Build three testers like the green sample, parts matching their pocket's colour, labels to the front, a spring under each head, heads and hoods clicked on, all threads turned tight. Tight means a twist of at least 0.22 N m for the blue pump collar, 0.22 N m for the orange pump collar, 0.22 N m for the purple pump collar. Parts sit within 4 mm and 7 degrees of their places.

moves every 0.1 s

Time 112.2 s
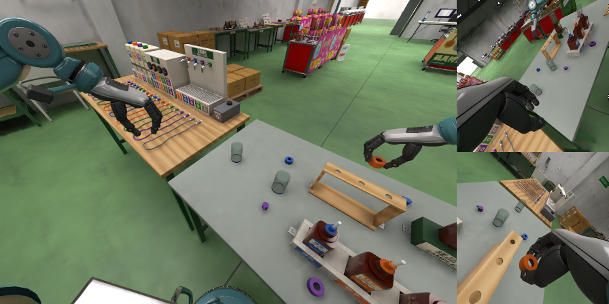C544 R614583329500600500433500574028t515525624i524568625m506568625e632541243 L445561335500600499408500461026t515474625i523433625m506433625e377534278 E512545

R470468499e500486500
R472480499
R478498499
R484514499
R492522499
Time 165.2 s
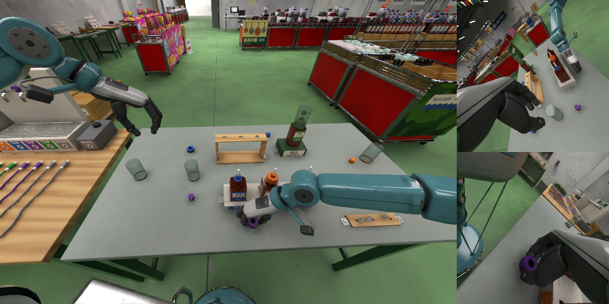C544 R522629301500600500400500506029t515524624i524567626m506568625e607553275 L445561335500600499408500461026t515474625i523433625m506433625e377534278 E512545

R500483500
R500480500t502513497
R500486500m500495499
hold
hold
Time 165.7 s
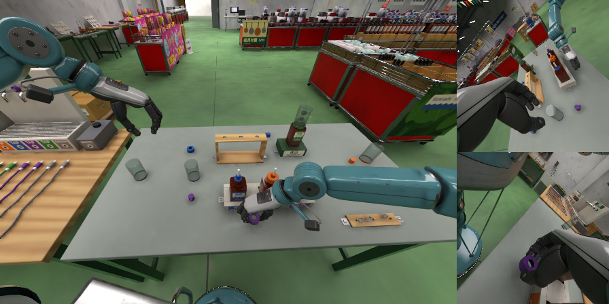C544 R522622301500600500400500506028t515524624i524567626m506568625e608549275 L445561335500600499408500461026t515474625i523433625m506433625e377533278 E512545

hold
R500490500500497500500e499492502
R502478501500493500500
R506467503500489500500
R511460506500486500500
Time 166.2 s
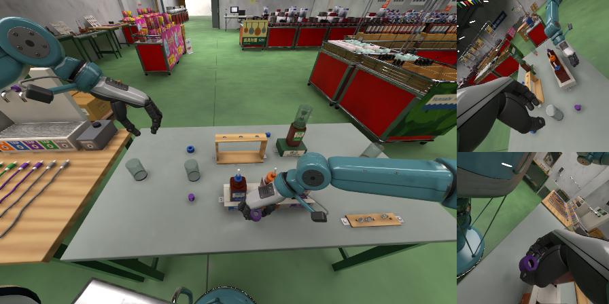C544 R524613301500600501400500496028t515524624i524567626m506568625e609545275 L445561335500600499408500461026t515474625i523433625m506433625e377533278 E512545

R517457510500484500500
R522457513499483500500t501516497i499491498m500494498
R527461516499483500500t501517496m500493498e502485499
R531465518500484499500
R534469520500484499500t502516496
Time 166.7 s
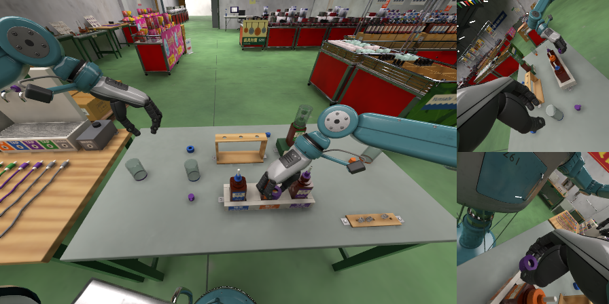C544 R536591309500600500406500466028t514525624i525567626m506568625e611538274 L445561335500600499408500461026t515474625i523433625m506433625e377533278 E512545

R536473522500483500500m500493497
R538477523500483500500
R540482523500484499500
R540488523500484498500e486492510
R537494522500485499500e483493513
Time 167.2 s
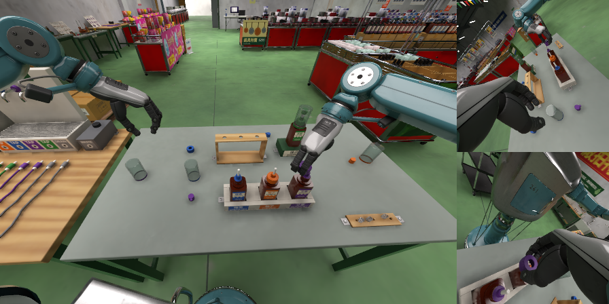C544 R557579321499600500421499439028t515525624i525567626m506568625e607535277 L445561335500600499408500461026t515474625i523433625m506433625e377533278 E512545

R528502517500489499500
R518510510500493498500
R508508505500496498500
hold
hold
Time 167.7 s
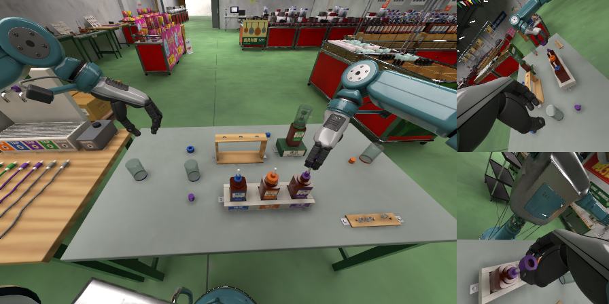C544 R565581326499600500429499429028t515525624i525567626m506568625e602535280 L445561335500600499408500461026t515474625i523433625m506433625e377534278 E512545

R500501500
hold
hold
R500505501
R500509501
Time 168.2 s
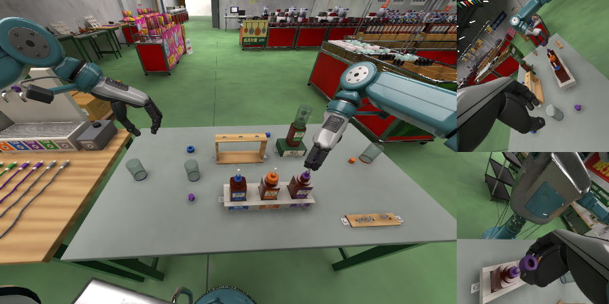C544 R565583326500600500429500430028t515525624i525567626m506568625e602535280 L445561335500600499408500461026t515474625i523433625m506433625e377533278 E512545

R500509501
R500508500
R500511500
R500515500
R500519500
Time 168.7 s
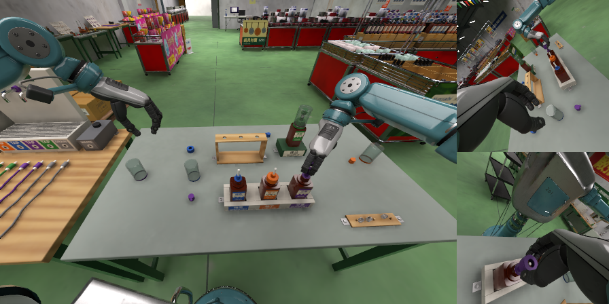C544 R565589326500600500429500430028t515525624i525567626m506568625e602539280 L445561335500600499408500461026t515474625i523433625m506433625e377534278 E512545

R500521500
R500519500
R500515500
R500509500
R500505500
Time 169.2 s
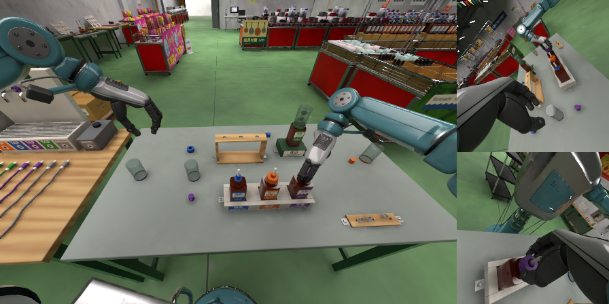C544 R565597326500600500429500430028t515524624i525567626m506568625e602543281 L445561335500600499408500461026t515474625i523433625m506433625e377534278 E512545

R500502500t503516496i498490497
hold
hold
hold
R500501500500521500500e518497487
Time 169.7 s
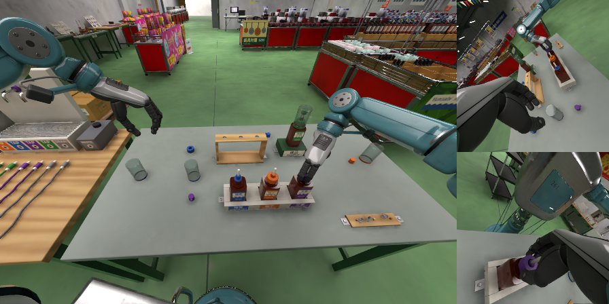C544 R565597326500600500427500432028t516524624i525566625m506567624e602543281 L445561335500600499408500461026t515474625i523433625m506433625e377534278 E512545

R500501500501542500500
R502501500500551500500
R501501500500551500500e536496464
R501501500500549500500
R501501500500546501500
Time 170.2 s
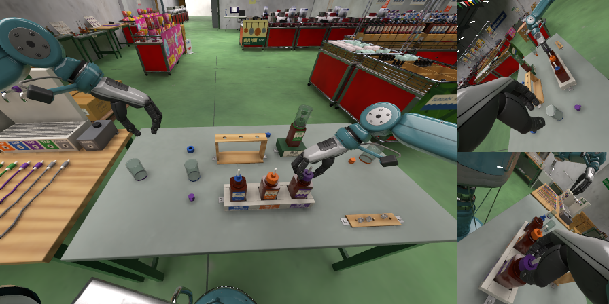C544 R565597326501600500401501515028t515524624i525566625m506567624e620541265 L445561335500600499408500461026t515474625i523433625m506433625e377534278 E512545

R501500500501539501500
R501500500501532501500e513489481
R501501500500528501500
R500501500500527500500
R500501500500527500500
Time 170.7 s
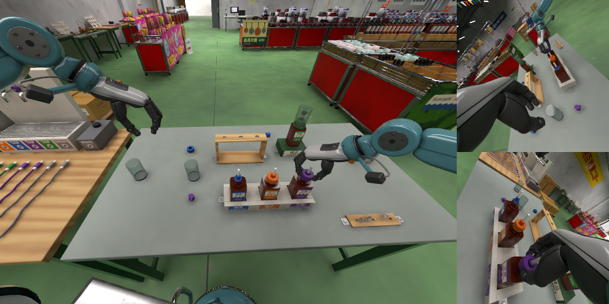C544 R565597326501600500425500566028t515524624i525566625m506567624e626536255 L445561335500600499408500461026t515474625i523433625m506433625e377534278 E512545

R500501499500527500500
R501501499500527500500
R500501500500527500500e499495501
R500501500500527500500
R500501500500528500500
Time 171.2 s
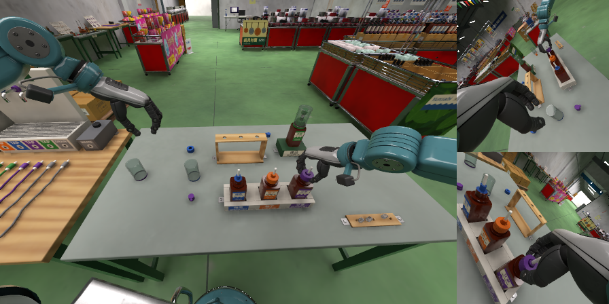C544 R565597326501600500466500594028t515524624i525566625m506567624e627533255 L445561335500600499408500461026t515474625i523433625m506433625e377533278 E512545

R500501501500528501500
R501501501500528501500
R500501500500531500500e489499517
R500501500500536500500
R500501500500542500500
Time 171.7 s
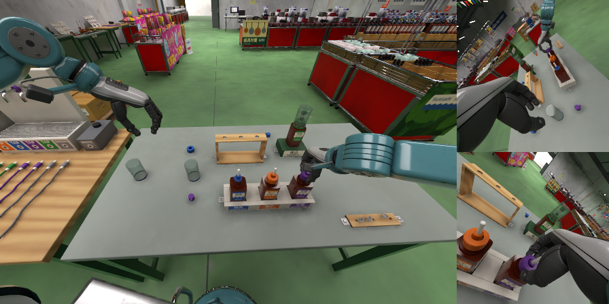C544 R565597326500600500525500597028t515524624i525566625m506567624e622534262 L445561335500600499408500461026t515474625i523433625m506433625e377533278 E512545

R500501500500548500500e471502534
R500501500500550500500
R500500500500547500500
R500500500500530499500
R500500500500511499500
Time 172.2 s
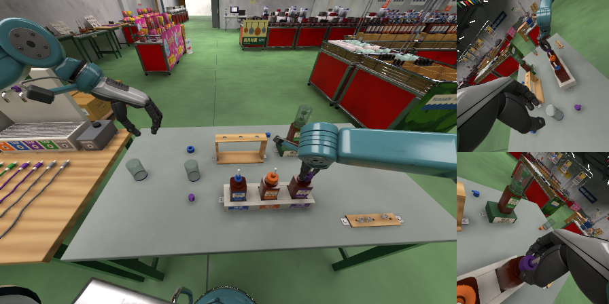C544 R565598326501600501583499556028t515524624i525566625m506567624e608537277 L445561335500600499408500461026t515474625i523433625m506433625e377534278 E512545

R500500500500502500500e498497502
hold
R500500500
Rt502513497i498493498m500496499
Rt501504500i499498500m500499500
R500501500499499500500t500499500i500501500m500501500
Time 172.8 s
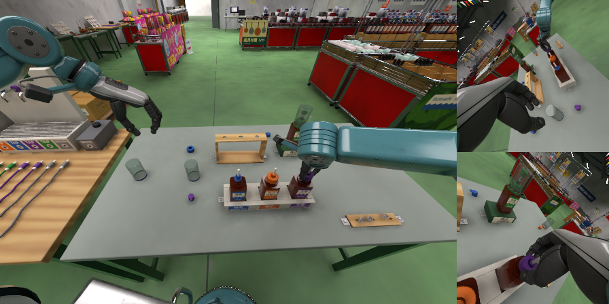C544 R565597326500600501583499556028t515524624i525567625m507568625e607536277 L445561335500600499408500461026t515474625i523433625m506433625e377533278 E512545

R500501500499498500500t500499500i500501500
R500500500500494500500t500498500i500502500m500502500
R500500500500478500500t500498500i500502500m500502500
R500500500500460500500t500495500i500507500m500506500e527494475
R501500500500450500500t500497500i500506500
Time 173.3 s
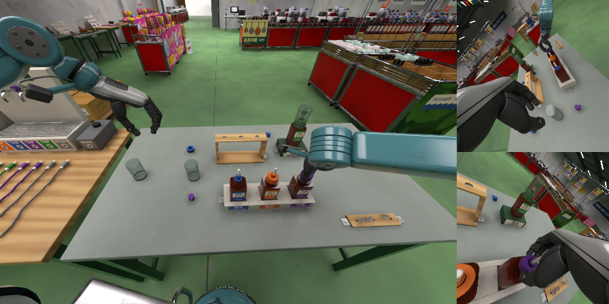C544 R565597326501600500561500579036t515520625i525571626m506571625e613535272 L445561335500600499408500461026t515474625i523433625m506433625e377533278 E512545

R500500499500450500500i499504500
R500500500500456501500e523498470
R500500501500464501500
R500500500500469501500
R500500499500472500500
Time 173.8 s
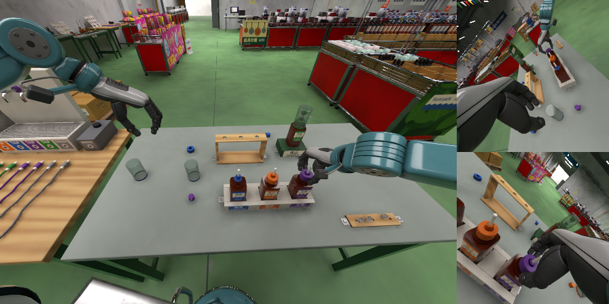C544 R565598326500600500489500599042t515519625i524575626m507575625e625534257 L445561335500600499408500461026t515474625i523433625m506433625e377534278 E512545

R501500500500473500500
R501500501500473500500
R500500500500473500500
R500500500500472500500e499496501
R501500500500472500500
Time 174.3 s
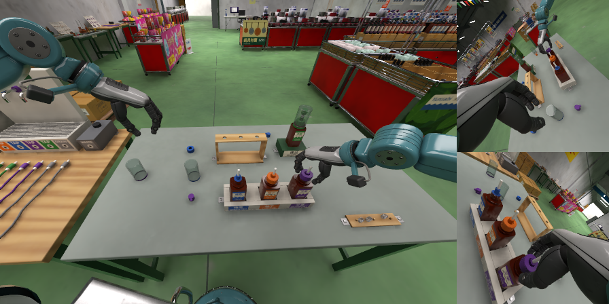C544 R565598326500600500442500581042t515519625i524575626m506575625e627533254 L445561335500600499408500461026t515474625i523433625m506433625e377534278 E512545

R500500501500473500500
R500501500500473500500
R500500500500472500500
R499500499500472500500
R499500500500471500500
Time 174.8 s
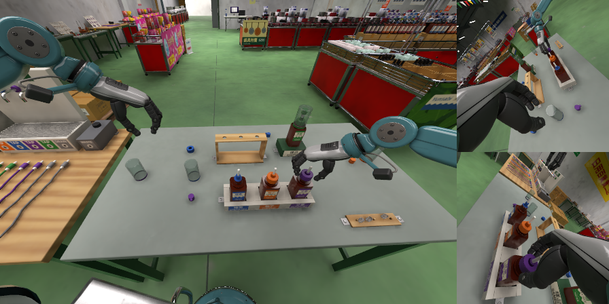C544 R565597326500600500410500543042t515519625i524575626m506575625e624538258 L445561335500600499408500461026t515474625i523433625m506433625e377533278 E512545

R500500500500464500500e485508521
R500500500500456500500
R500500500500451500500
R500501500500449499500e465504536
R500500500500448499500
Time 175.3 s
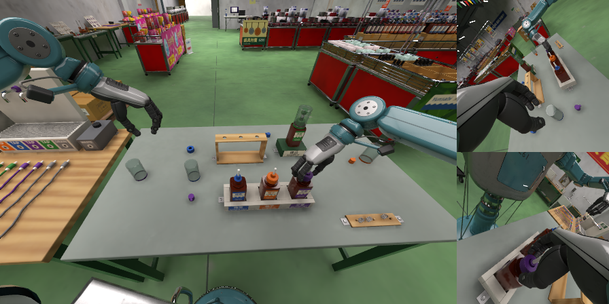C544 R565598326500600500407500464042t515519625i524575626m506575625e612542273 L445561335500600499408500461026t515474625i523433625m506433625e377534278 E512545

R500500500500448499500
R500500501500449499500e458496526
R500500500501452499500
R500499501501470499500
R501500501500489499500
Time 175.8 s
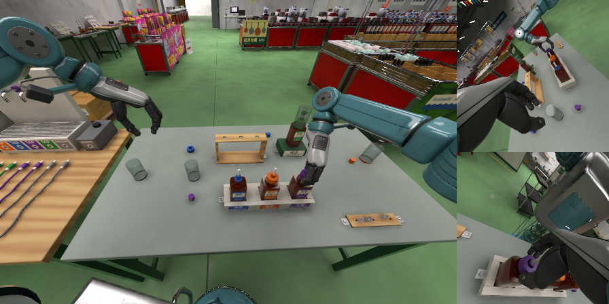C544 R565597326499600500464500407042t515519625i524575626m506575625e593541285 L445561335500600499408500461026t515474625i523433625m506433625e377533278 E512545

hold
Rt500505500i500496500m500498501
Rt500507500i500494500m500496501
Ri500494500
R500501500t500506500i500494500m500494500
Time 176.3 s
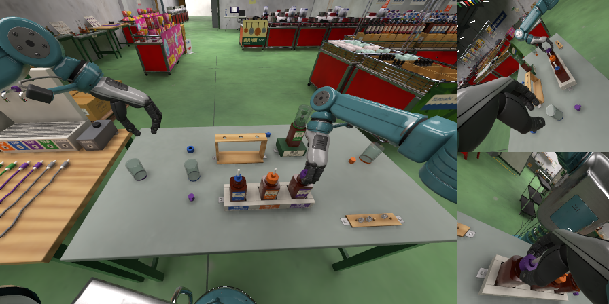C544 R565597326500600500465500406032t515524625i524570626m506572626e593541286 L445561335500600499408500461026t515474625i523433625m506433625e377533278 E512545

Rt500501500m500494500
Rt500502499i500498499m500499499
Rt500508498i499496499m500498499
Rt501515496i499494498m500496498
R500500500500504500500t501518495i499491498m500493497
R500500500500521500500
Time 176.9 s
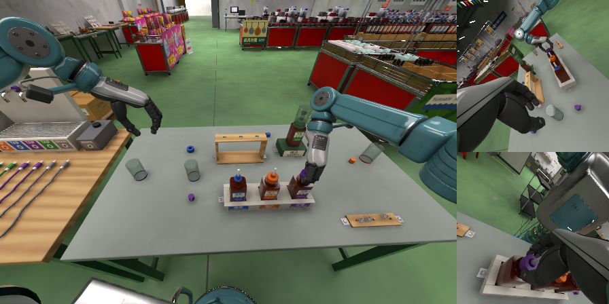C544 R565598326500600500463500407029t515526624i524568626m507570625e593541286 L445561335500600499408500461026t515474625i523433625m506433625e377533278 E512545

R500500500500540500500t502516496m500492498e530500483
R501500500500550500500
R501500500500552500500m499492498
R500500500500552500500e541498466
R500500500501552500500
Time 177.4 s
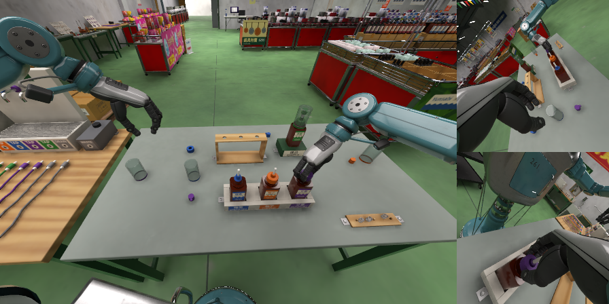C544 R565598326501600500405501468028t514526624i525568626m506570625e612542273 L445561335500600499408500461026t515474625i523433625m506433625e377533278 E512545

R500500500501550501500
R500500500501547501500e526491468
R500500500500539501500
R500500500500532500500
R500500500500529500500
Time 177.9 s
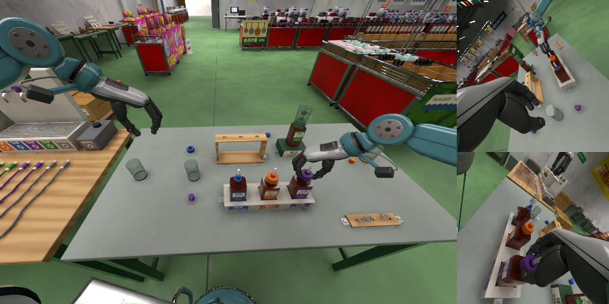C544 R565598326500600500408500540028t514526624i524568626m506569625e625537258 L445561335500600499408500461026t515474625i523433625m506433625e377534278 E512545

R500500500500528500500e505487491
R500500500500527500500
R500500500500527500500
R500500500500528500500
R500501500500528500500
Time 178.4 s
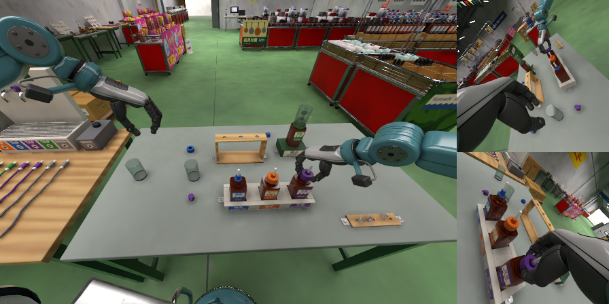C544 R565598326501600500444501583028t514526624i524568626m506569625e626531254 L445561335500600499408500461026t515474625i523433625m506433625e377533278 E512545

R500501500500528501500
R500500500500528501500t504516496e497499505
R501500500500528500500
R500500501500529500500
R500500501500532500500
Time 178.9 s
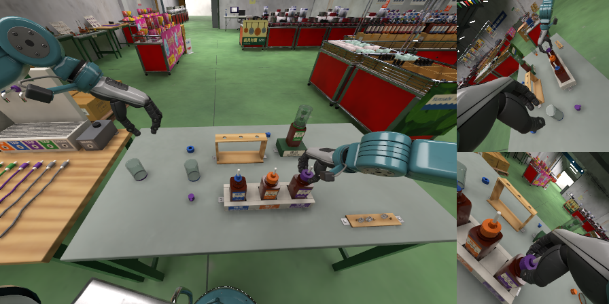C544 R565598326500600500492500600028t516526624i525568626m506569625e624532258 L445561335500600499408500461026t515474625i523433625m506433625e377533278 E512545

R500500501500536500500
R500501500500543500500e476499530
R500500500500545500500
R500500500500530499500
hold
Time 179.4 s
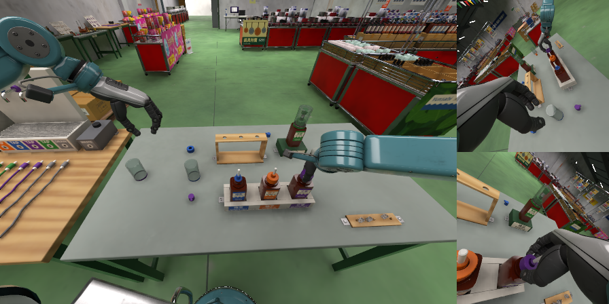C544 R565598326500600500557500582028t516526624i525568626m506569625e614533271 L445561335500600499408500461026t515474625i523433625m506433625e377533278 E512545

hold
R500500500500500500500
R500500500
hold
Rt501512497i498493498m500495498
Rt500504499i499498499m500498499
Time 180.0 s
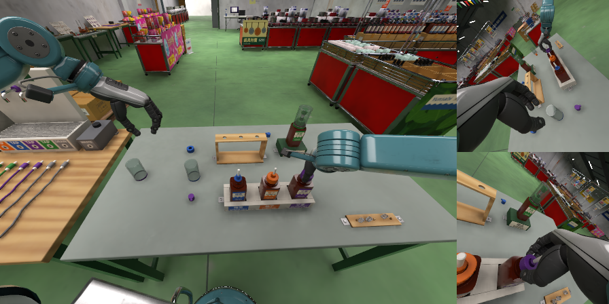C544 R565598326500600500558500581028t516525624i524568626m506569625e613533271 L445561335500600499408500461026t515474625i523433625m506433625e377533278 E512545

R500500500500499500500t500499500i500501500m500501500
R500500500500498500500t500499500i501501500m500501500
R500500500500495500500t500499500i500502500m500502500
R500500500500478500500t500498500i500503500m500503500
R500500500500460500500t500495500i500506500m500505500e523497473
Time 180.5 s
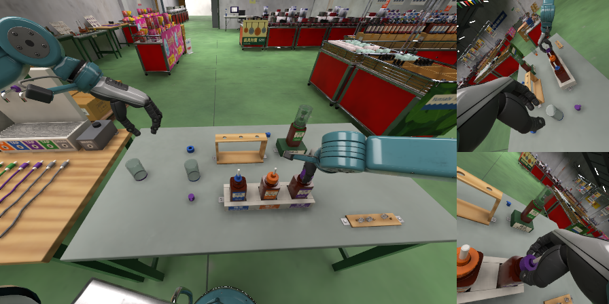C544 R565598326500600500545500589033t516523624i524571625m506572625e616533268 L445561335500600499408500461026t515474625i523433625m506433625e377533278 E512545

R501500500500457500500
R500500500500462500500t500497500i500503500m500502500
R500500500500468501500i499500500
R500500500500471501500
R501500499500472500500e506494489
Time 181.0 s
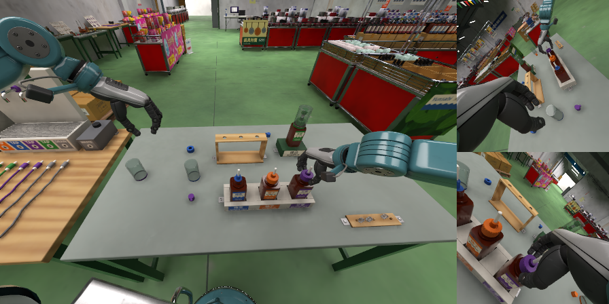C544 R565598326500600500479500598042t516519624i524575626m506575625e625532256 L445561335500600499408500461026t515474625i523433625m506433625e377534278 E512545

R501500500500473500500
R500500501500473500500
R500500500500473500500
R501500500500473500500
R500500500500473500500
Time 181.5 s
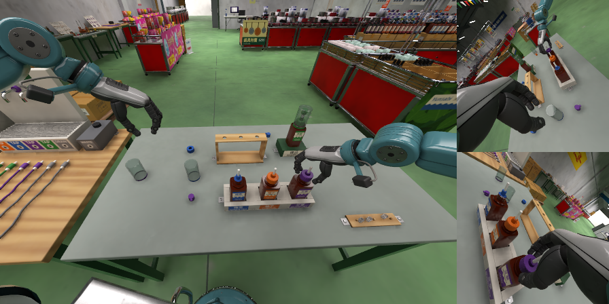C544 R566598326500600500435500576041t516519624i524575626m506575625e626531255 L445561335500600499408500461026t515474625i523433625m506433625e377534278 E512545

R500500500500472500500
R500500500500472500500
R499500500500472500500
R499500500500471500500
R500501500500463499500e485508521
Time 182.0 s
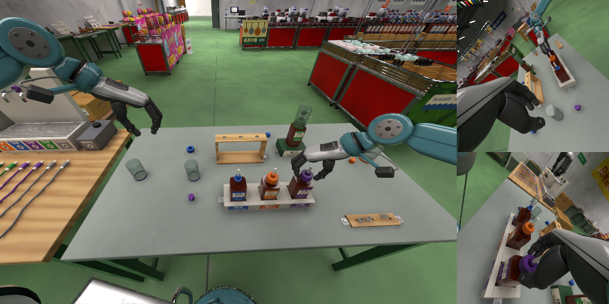C544 R565598326500600500406500533041t516519624i524575626m506575625e623538260 L445561335500600499408500461026t515474625i523433625m506433625e377534278 E512545

R500501500500455499500
R499500500500451500500
R500500500500449500500e465505536
R500500500500448500500
R500500500500448499500
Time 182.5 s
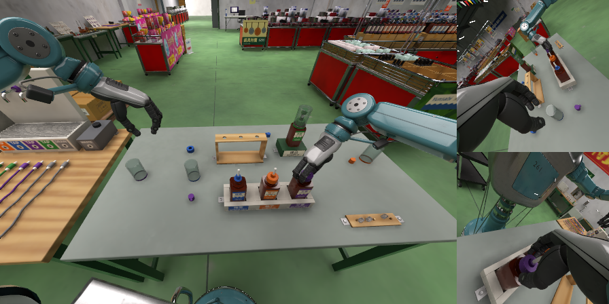C544 R565598326499600500416499447041t516519624i524575626m506575625e607541277 L445561335500600499408500461026t515474625i523433625m506433625e377533278 E512545

R500501500500449499500e458498527
R501500500500452499500
R501499501501470498500
R500500500501489498500
hold
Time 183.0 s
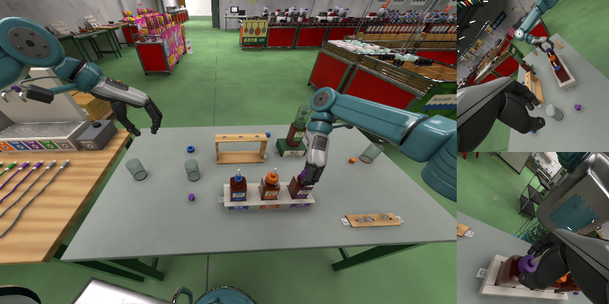C544 R565598326500600500465500406041t516519624i524575626m506575625e593541286 L445561335500600499408500461026t515474625i523433625m506433625e377533278 E512545

Rt500503500i500497500m500497500
R501500501t500505500i500495500m500495500
Ri500495500m500495500
Rt499504500i500495500m500495500
Rt499504500i500494500m500495500
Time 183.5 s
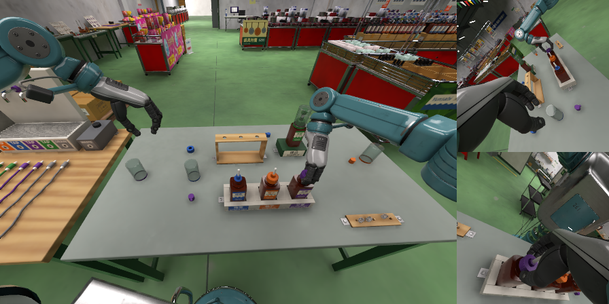C544 R565598326500600500465500406032t515523624i524570626m506570625e593541286 L445561335500600499408500461026t515474625i523433625m506433625e377534278 E512545

Rt500499500i500499500m500495500
Rt501505499i500498499m500498499
Rt501512497i499495498m500496498
R500501500500503500500t501518496i499493498m500495497
R500501500500521500500
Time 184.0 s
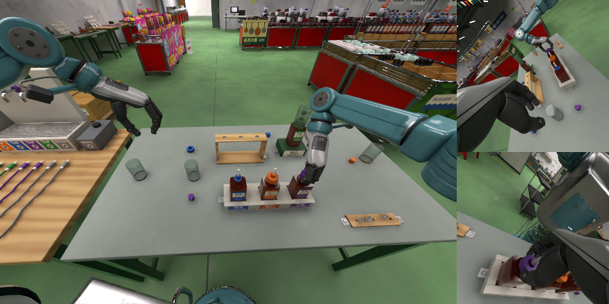C544 R565598326501600500464500407029t515524624i524568625m506568625e593541286 L445561335500600499408500461026t515474625i523433625m506433625e377534278 E512545

R500500500500541500500i499492498m500493497e530500483
R501500500500550501500
R500500500500552501500m500492498
R500500500500552501500e541497467
R500500500500552500500
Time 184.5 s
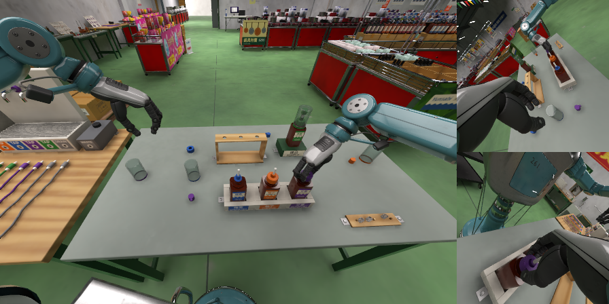C544 R565598326501600500405501468029t514524624i524568625m506569625e612541273 L445561335500600499408500461026t515474625i523433625m506433625e377534278 E512545

R500500500501550500500
R500500500501547501500e526489468
R500500500501539501500t503515496
R500500500500532501500
R500501500500529500500
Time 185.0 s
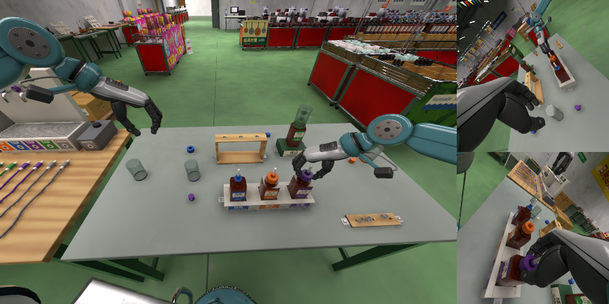C544 R565598326500600500410500544029t515524624i524567625m506569625e624535259 L445561335500600499408500461026t515474625i523433625m506433625e377534278 E512545

R500500500500528500500
R500500499500527500500
R500501499500527500500
R500500500500528501500e499489499
R500500500500528501500
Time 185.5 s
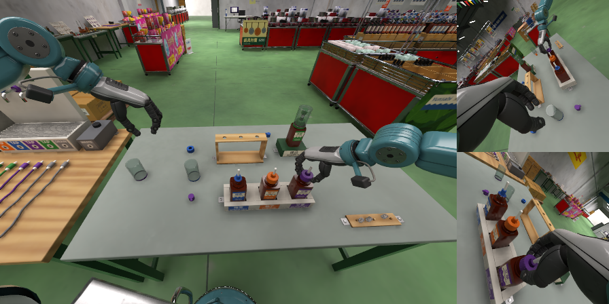C544 R565598326500600500444500583029t515524624i524568625m506568625e626529255 L445561335500600499408500461026t515474625i523433625m506433625e377533278 E512545

R500500500500528500500
R500500501500528500500
R500500501500528500500
R500500501500529500500
R500500500500532500500e488500517
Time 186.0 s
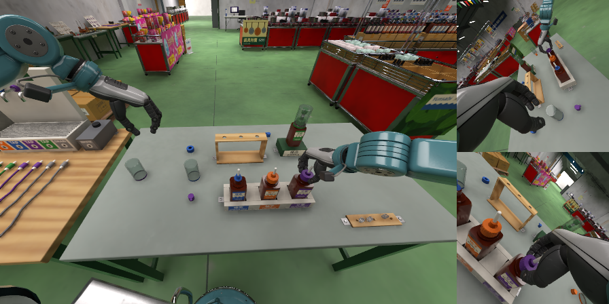C544 R565598326500600500492500600029t515524624i524567625m506568625e624529258 L445560335500600499408500461026t515474625i523433625m506433625e377533278 E512545

R500500500500536500500t503515496
R500500500500543500500e478500528
R500501500501545500500
R500500500501530500500
hold
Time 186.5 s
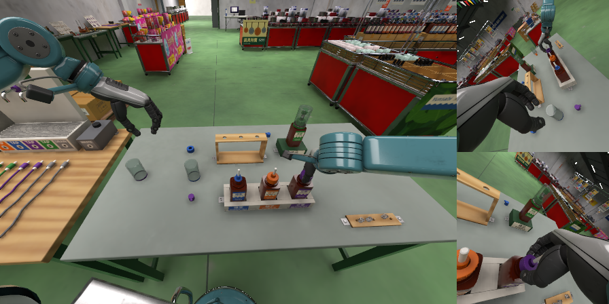C544 R565598326500600501557499582029t516524624i524568625m506568625e614531271 L445561335500600499408500461026t515474625i523433625m506433625e377533277 E512545

hold
hold
hold
Rt502512498i499494499m500494498
R500500500500499500500t501504499i500498499m500498499
Rt500499500i500501500m500501500
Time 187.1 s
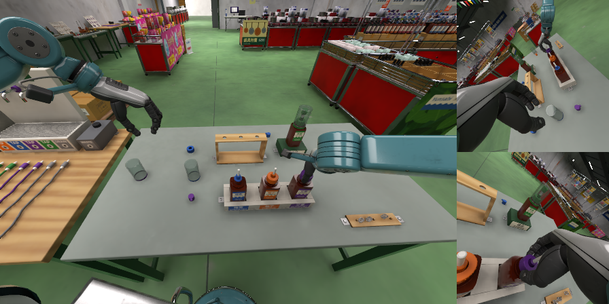C544 R565598326500600501557500582030t516523624i524568625m507569625e613531271 L445561335500600499408500461026t515474625i523433625m506433625e377533278 E512545

R500500500500495500500t500499500e502495497
R500500500499477500500t500499500i500502500m500502500
R500500500499460500500t500498500i500502500m500503500
R501500500500458500500t500496500i500504500m500504500
R501500500501462500500e519498475
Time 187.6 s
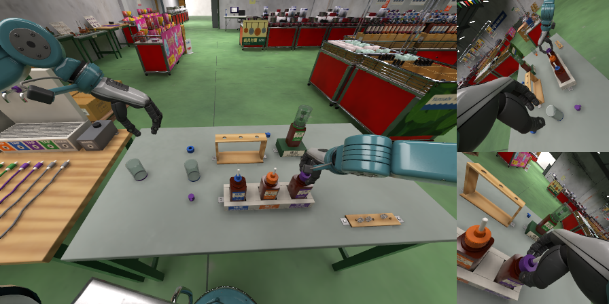C544 R565599326500600500508500600038t516520624i524572625m507573625e621530263 L445561335500600499408500461026t515474625i523433625m506433625e377533278 E512545

R500500500501467500500t500498500i500503500m500503500
R500500500500471500500t499500500
R500500500499473500500m500501500
R500500500500473500500
R500500500500473500500
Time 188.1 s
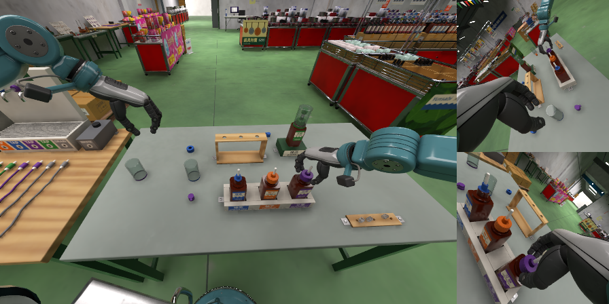C544 R565598326500600500455500589041t515519624i524574625m507575625e625528255 L445561335500600499408500461026t515474625i523433625m506433625e377533278 E512545

R501500500500473500500
R501500500500473500500
R500500500500472500500e499505503
R500500500500472500500
R499500501500472500500
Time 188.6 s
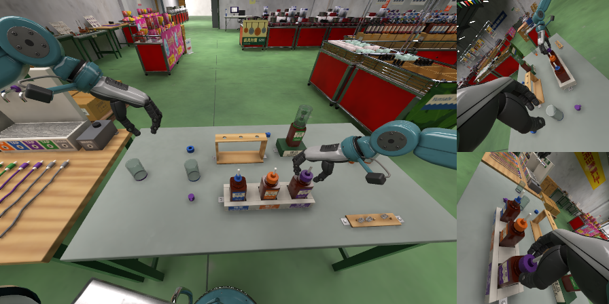C544 R566598326500600500418500557041t515519624i524574625m507575625e625531256 L445561335500600499408500461026t515474625i523433625m506433625e377533278 E512545

R500501500500472500500
R500500500500471500500
R500500499500463500500e485510522
R500500500500455500500
R499500501500451500500
